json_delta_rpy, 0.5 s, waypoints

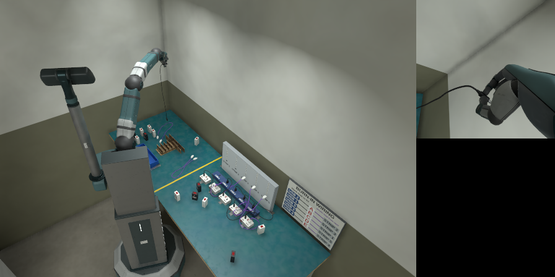R 726 -331 637, 25 -28 -93, 91 -26 32, 1, tips 18 33 107, 19 53 108, 6 45 62. Base. Camera -1281 -153 1617, 74 -18 -65, -23 -97 1

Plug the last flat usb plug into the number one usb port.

{"arm": {"position": {"x": 0.0, "y": 0.1, "z": 0.1}, "grip": 0.00, "thumb": {"thumb_x": 0.0, "thumb_y": 4.2, "thumb_z": -2.2}, "index": {"index_x": 2.8, "index_y": -11.0, "index_z": -8.4}}, "base": {"forward": 0.1, "left": 0.0, "turn_left": 0.0}}
